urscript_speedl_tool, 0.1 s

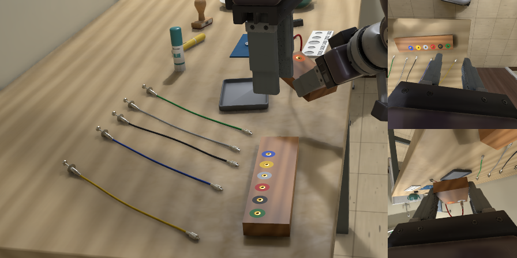R 161 395 941, -43 57 70, -86 0 -52, 59. L 63 266 664, 0 100 0, -42 0 -91, 40. Camera 489, -5 44 90, 99 10 0

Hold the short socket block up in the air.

speedl(in_tool([0.022, -0.001, -0.083, -0.86, -0.14, -0.87]), a=5) # right
rq_move(130) # right
speedl(in_tool([0.000, 0.000, 0.000, 0.00, 0.00, 0.00]), a=5) # left
rq_move(146) # left
